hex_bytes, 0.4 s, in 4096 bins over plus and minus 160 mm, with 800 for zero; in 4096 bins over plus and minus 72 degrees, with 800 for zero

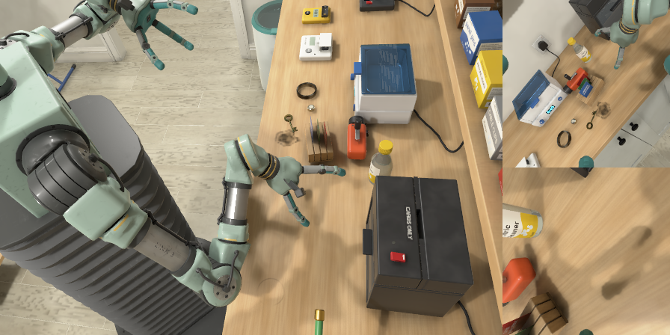R 41 839 528, 65 76 4, -75 65 -5, 142, tips 0 -88 143, 77 44 143, -76 44 143. L -246 531 776, 77 46 -44, -54 11 -83, 142, tips 0 82 147, 71 -41 147, -71 -41 147. Camera 918, -12 80 59, 99 14 0

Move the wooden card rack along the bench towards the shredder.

3387DE7427FC8128150008008008008008008008008008007FE7FE7FC800800800000800800800800800800800800800
